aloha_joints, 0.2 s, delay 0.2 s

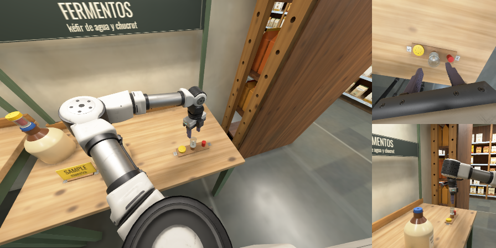R joints -41 105 96 114 79 79 76, 675 -117 154, 0 0 -100, 55 -83 0, 56. Torso joints 616. Base. Camera 250 -12 668, 69 -10 -72, -15 -99 0
[-0.724, 1.825, 1.681, 1.987, 1.376, 1.373, 1.329, 0.51, 0.616, 0.000, 0.000, 0.000]

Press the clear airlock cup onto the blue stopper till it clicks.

[-0.714, 1.804, 1.712, 1.990, 1.410, 1.348, 1.317, 0.51, 0.616, 0.000, 0.000, 0.000]
